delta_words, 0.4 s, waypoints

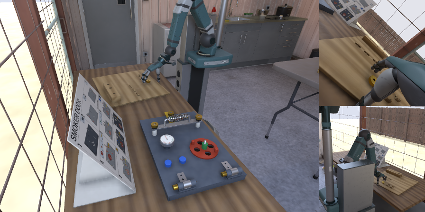R -46 556 1208, -16 98 -9, -88 -19 -44, 96, tips 15 -10 124, 24 103 125, 7 103 125. Base. Camera 581, 1 53 85, 100 -1 0

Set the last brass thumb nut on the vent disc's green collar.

R left 18 down 1 near 7 tipnear 1 ccw 1t500500500i500500500m500500500 B499500500
